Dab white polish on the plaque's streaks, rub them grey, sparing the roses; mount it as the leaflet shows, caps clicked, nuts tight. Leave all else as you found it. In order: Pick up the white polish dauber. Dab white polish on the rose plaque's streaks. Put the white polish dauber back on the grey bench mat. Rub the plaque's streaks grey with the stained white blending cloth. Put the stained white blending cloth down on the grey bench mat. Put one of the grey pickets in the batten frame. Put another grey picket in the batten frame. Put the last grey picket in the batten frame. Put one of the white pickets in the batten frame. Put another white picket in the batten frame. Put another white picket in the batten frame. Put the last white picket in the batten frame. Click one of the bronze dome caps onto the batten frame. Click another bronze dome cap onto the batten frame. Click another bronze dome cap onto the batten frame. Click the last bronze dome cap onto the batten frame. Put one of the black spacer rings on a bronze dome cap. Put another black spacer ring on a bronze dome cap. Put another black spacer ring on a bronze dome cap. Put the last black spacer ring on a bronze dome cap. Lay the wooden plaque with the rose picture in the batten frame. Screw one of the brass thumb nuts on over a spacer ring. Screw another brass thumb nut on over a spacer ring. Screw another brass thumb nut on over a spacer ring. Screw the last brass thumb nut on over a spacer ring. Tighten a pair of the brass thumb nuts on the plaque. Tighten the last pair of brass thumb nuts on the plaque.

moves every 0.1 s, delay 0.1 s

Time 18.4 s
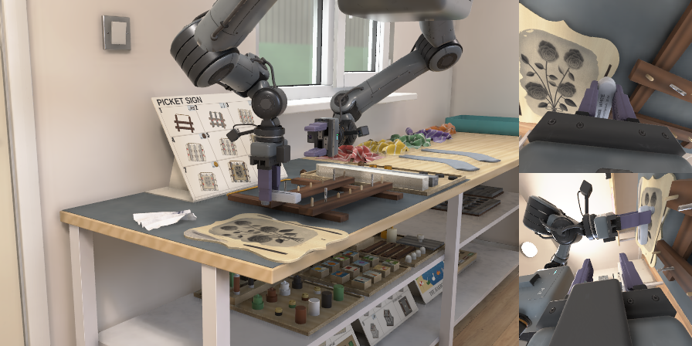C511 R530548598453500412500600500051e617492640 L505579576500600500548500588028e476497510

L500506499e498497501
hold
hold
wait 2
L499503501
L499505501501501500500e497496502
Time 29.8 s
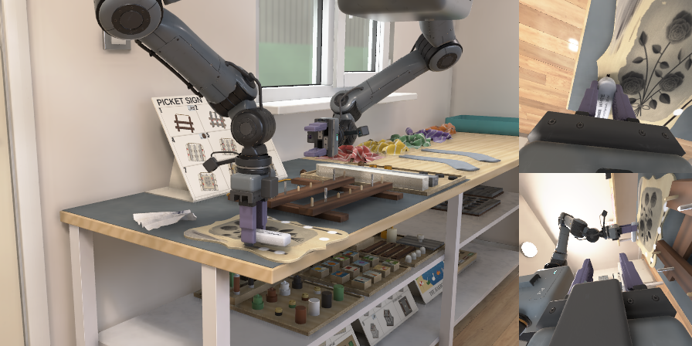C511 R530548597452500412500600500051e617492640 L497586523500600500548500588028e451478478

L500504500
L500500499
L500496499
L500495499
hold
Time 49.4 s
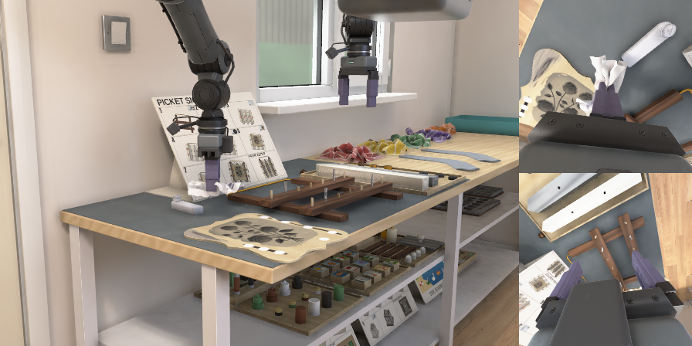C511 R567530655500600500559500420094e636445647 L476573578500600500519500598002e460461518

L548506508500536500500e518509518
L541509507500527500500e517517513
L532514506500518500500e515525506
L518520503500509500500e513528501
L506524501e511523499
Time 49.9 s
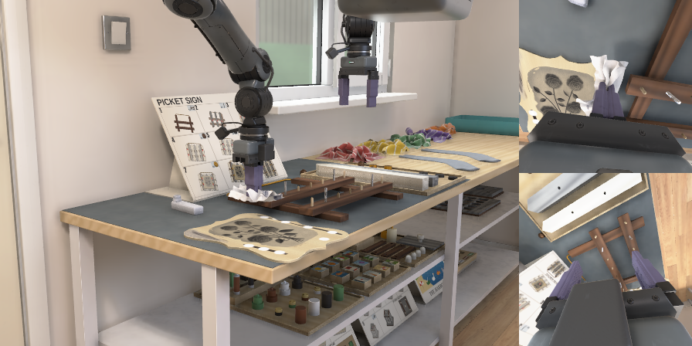C511 R567530655500600500560500420094e636445647 L498579582500600500565500576002e469467527

L500522500e508520497
R500500500 L500517500e506518495
L500509500e503511496
hold
L499500500
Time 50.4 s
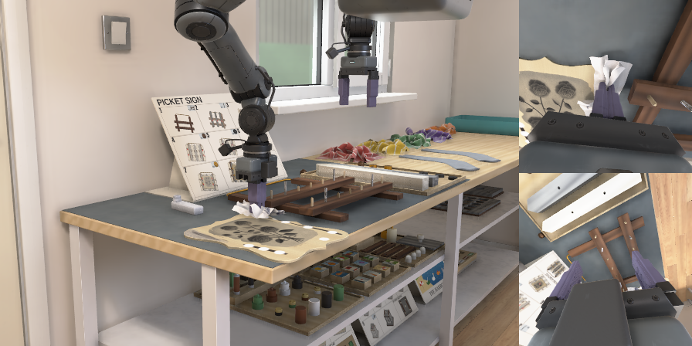C511 R567530655500600500559500420094e636445647 L498588582500600500565500576002e474477526

hold
hold
L500502500
L500503500
L500503500
L501502499
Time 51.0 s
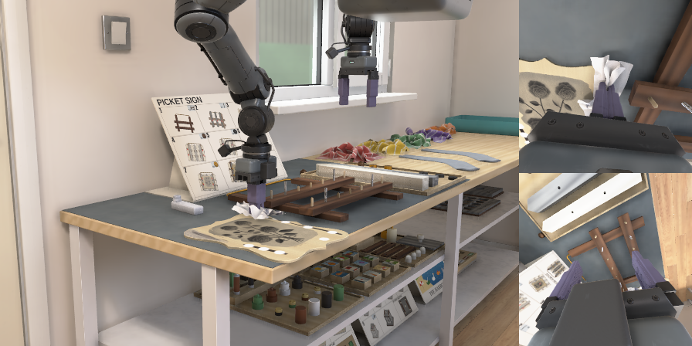C511 R567530655500600500559500420094e637445647 L498588582500600500565500576002e474478526

L506502495
L512502489
L520502482
L525502476
L527502474
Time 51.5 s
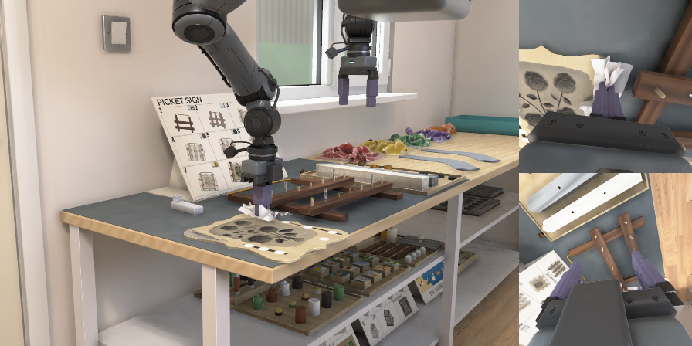C511 R567530655500600500559500420094e637445647 L503589578500600500565500576002e473479524

L528502474
L529502474
L529502474
L529502474
L529502475
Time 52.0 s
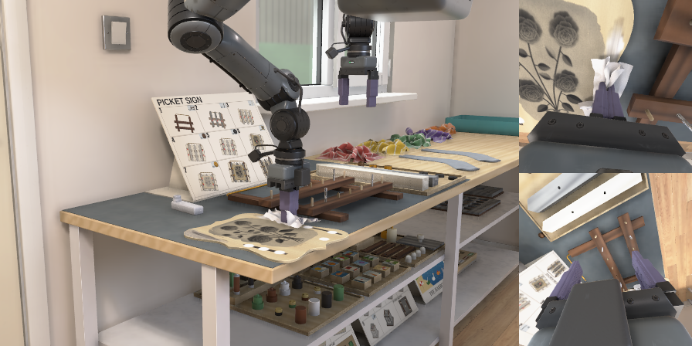C511 R567530655500600500559500420094e637445647 L518589564500600500565500576002e471483519

L529502475
L529502475
L529502475
L528502475
L526502475
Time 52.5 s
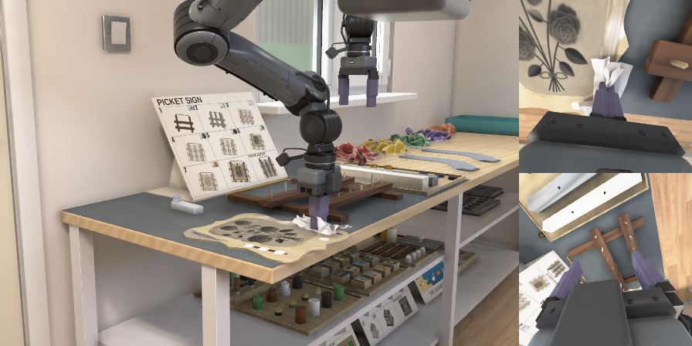C511 R567530655500600500559500420094e637445647 L533589552500600500565500576002e474489518

L521502476
L503502477
L485502478
L475502479
L476502482
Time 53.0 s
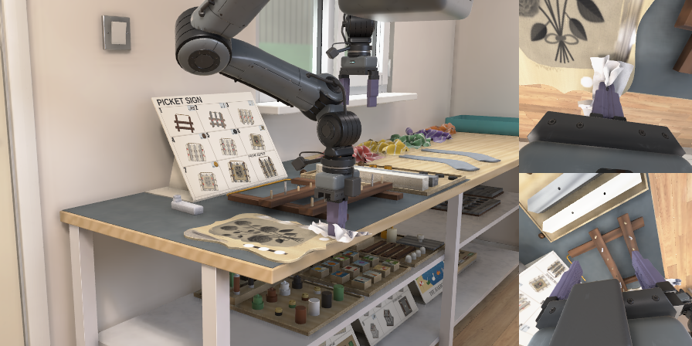C511 R567530655500600500559500420094e637445647 L538589540500600500565500576002e474492514

L485502489
L496502497
L509502506
L519502514
L525502520
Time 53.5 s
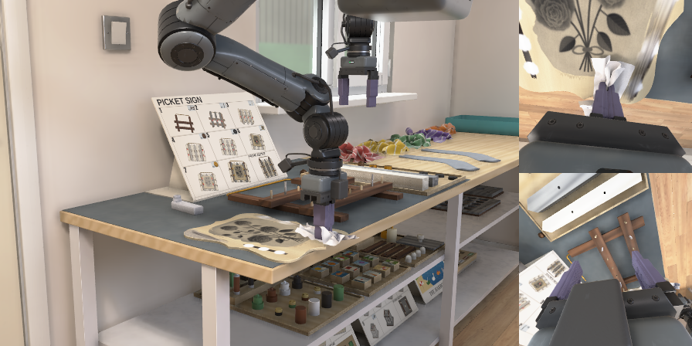C511 R567530655500600500559500420094e637445647 L533589536500600500565500576002e470490510

L522502521
L506502522
L488502523
L476502524
L471502524
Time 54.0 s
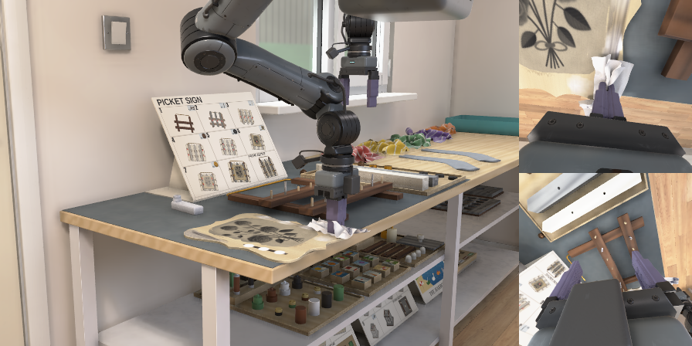C511 R567530655500600500559500420094e637445647 L539589547500600500565500576002e476491517

L470502524
L470502524
L470502525
L470502525
L470502525
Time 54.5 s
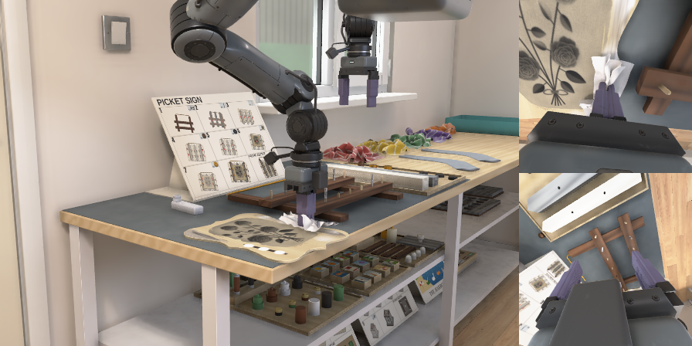C511 R567530655500600500559500420094e637445647 L524589560500600499565500576002e472486518

L471502525
L471502525
L471502525
L471502525
L473502524
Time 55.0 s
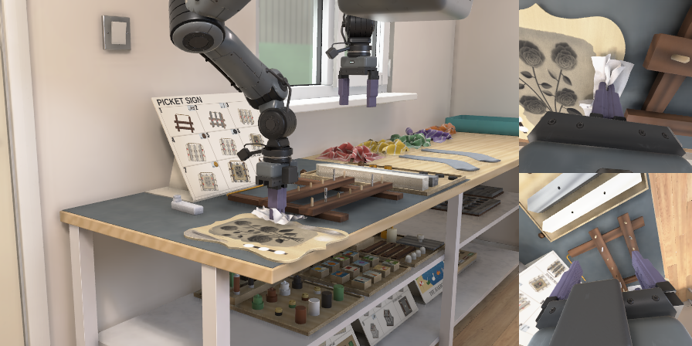C511 R567530655500600500559500420094e637445647 L508589573500600499565500576002e472482521

L477502520
L483502514
L490501507
hold
L499502501
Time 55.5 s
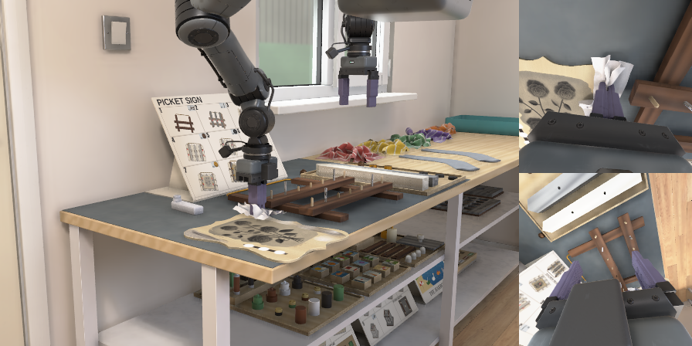C511 R567530655500600500559500420094e637445647 L498589582500600500565500576002e474480524

hold
hold
L500494500
L500485500
L499476500
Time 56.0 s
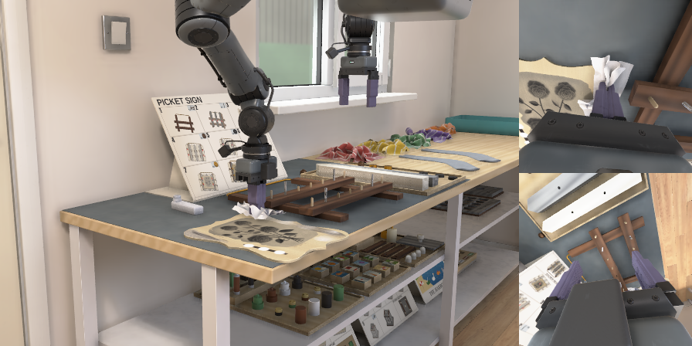C511 R567530655500600500559500420094e637445647 L498588582500600500565500576002e474480524

L499471498
L498474489
L496481476
L494488460500498500500
L492492448500497500500
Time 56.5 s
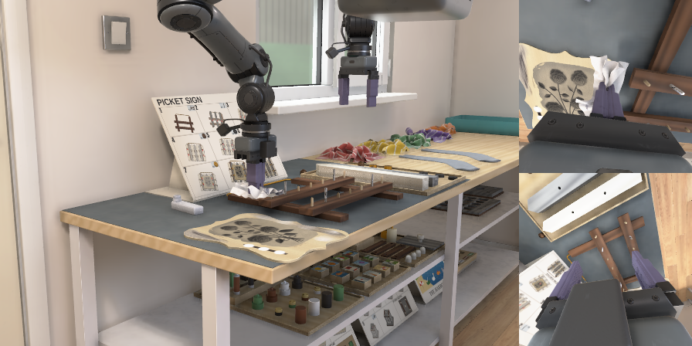C511 R567530655500600500559500420094e637445647 L497575577500600500565500576002e465473519

L491497440500496499500
L491500436499496499500e475496450
L491503436499496500500
L491506439500497500500
L493511446500497500500
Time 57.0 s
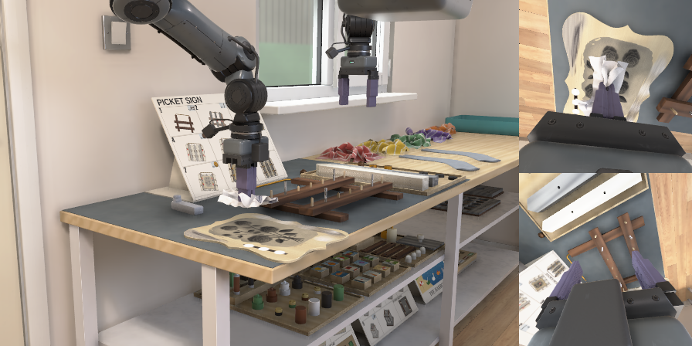C511 R567530655500600500559500420094e637445647 L493573544500600500559500581002e451471493

L494515458499498500500
L497521476
L498526490
L500524498
L500519500
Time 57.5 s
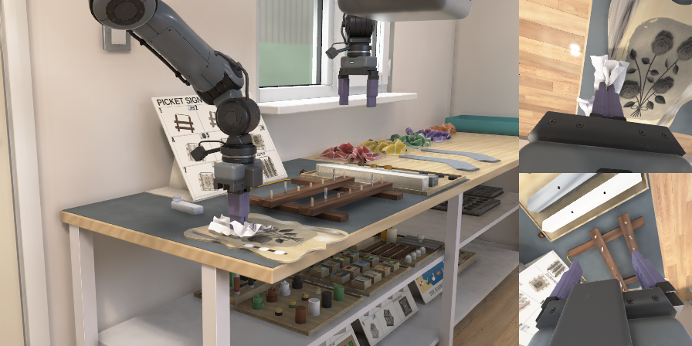C511 R567530655500600500559500420094e637445647 L490582525500600500557500582002e449475475

L500510500
L499503500
hold
hold
hold
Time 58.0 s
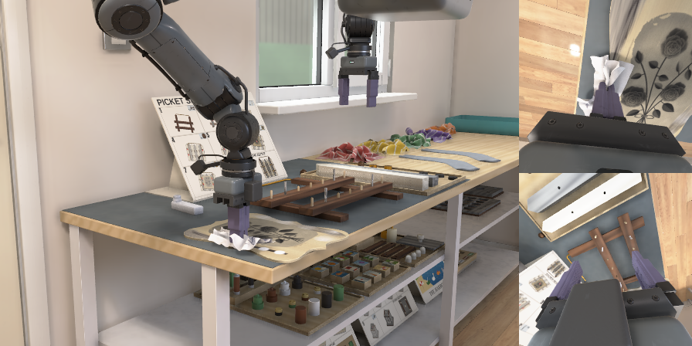C511 R567530655500600500559500420094e636445647 L490588525500600500557500582002e451478476

L501501501
L501503501500499500500
L501503500
L502502499
L506502496
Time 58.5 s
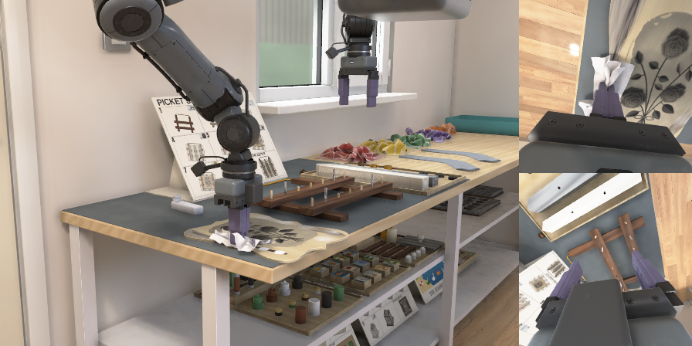C511 R567530655500600500559500420094e637445647 L490588525500600500556500583002e451479476

L513501491
L521501485
L527502481
L529502480
L530502479
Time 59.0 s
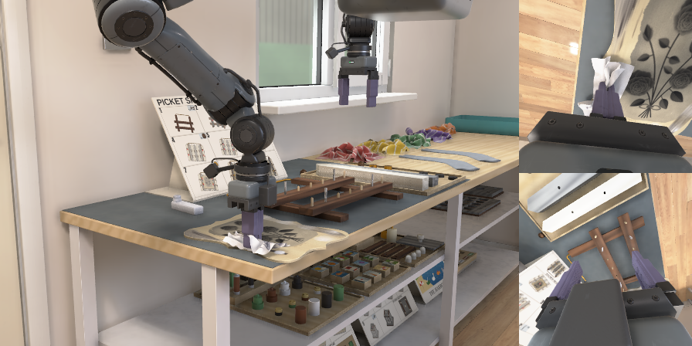C511 R567530655500600500559500420094e637445647 L498589520500600500556500583002e452481474

L528502480
L524502483
L515502489
L504502497
L491502506
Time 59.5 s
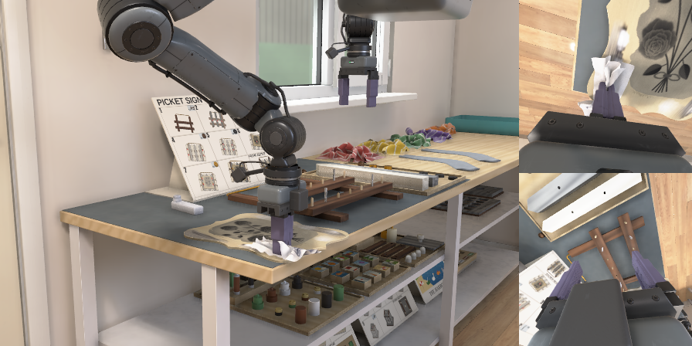C511 R567530655500600500559500420094e637445647 L511589511500600500556500583002e455486471

L481502513
L473502518
L470502520
L469502521
L470502520
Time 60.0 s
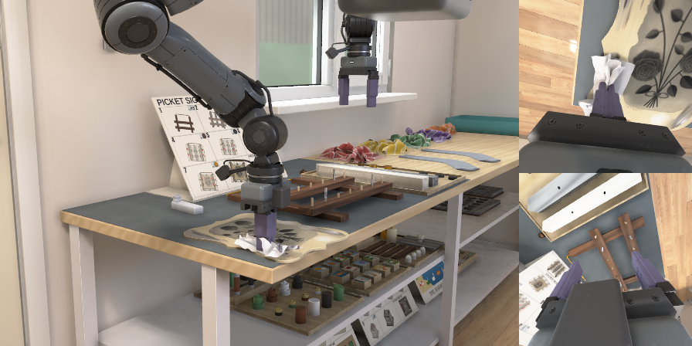C511 R567530655500600500559500420094e637445647 L501589518500600500556500583002e453483472

L476502516
L482502512
L490502506
hold
hold
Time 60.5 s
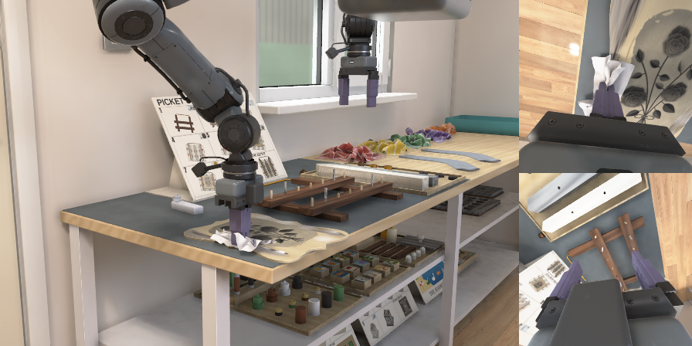C511 R567530655500600500559500420094e637445647 L490589525500600499556500583002e451480475

hold
L502501502
L507501504
L515502501
L523502492
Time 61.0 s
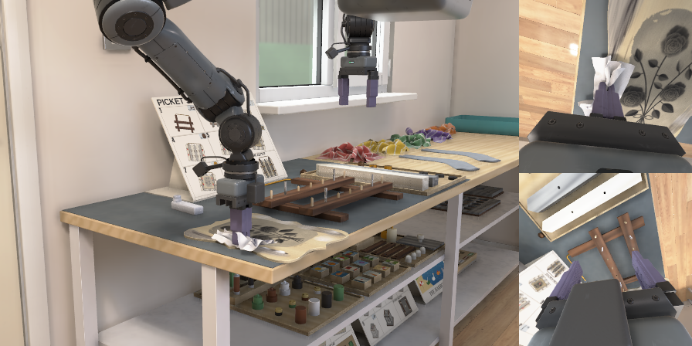C511 R567530655500600500559500420094e636445647 L491589526500600500556500583002e452481476

L528502484
L529502481
L529502481
L528502481
L526502482
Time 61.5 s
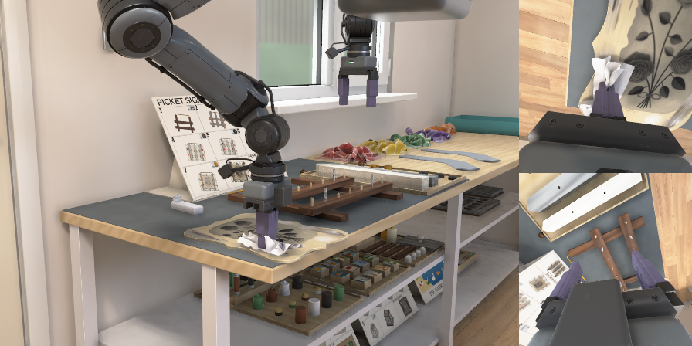C511 R567530655500600500559500420094e637445647 L505589519500600500556500583002e454485474

L521502485
L512502491
L502502498
L492502505
L482502512
